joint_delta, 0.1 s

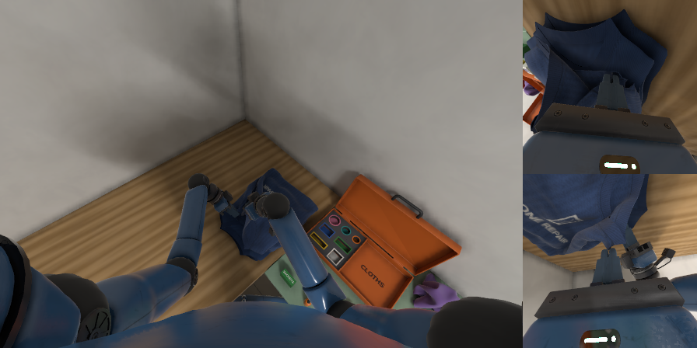R joints -34 1 113 5 -79 -9, 462 64 980, 41 39 -82, -68 73 0, 2. L joints 5 12 77 31 -97 -63, 486 135 855, -10 -52 -85, 85 40 -34, 3. Torso joints 771. Base. Head 3 54. Camera 103 4 1687, 58 3 -81, 5 -100 0

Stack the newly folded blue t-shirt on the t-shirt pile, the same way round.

R499500501499500501501 L522476531498483485524 B500500500 E500500
